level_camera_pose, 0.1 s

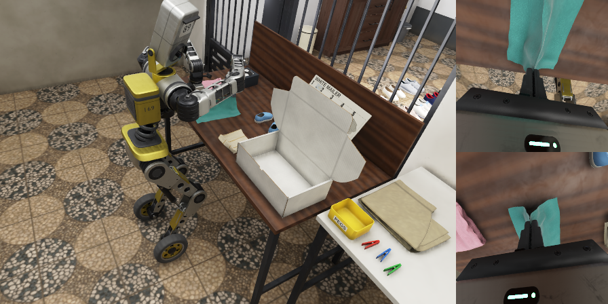R 108 948 1634, 0 100 0, 43 0 -90, 2. L -100 948 1533, 0 100 0, 43 0 -90, 2. Base. Camera 1824, 5 64 76, 100 -8 0
R527737659500600500543500410002 L475737633500600500543500410002 B500500500

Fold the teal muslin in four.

R526732660500600500545500411000 L475732633500600500546500411000
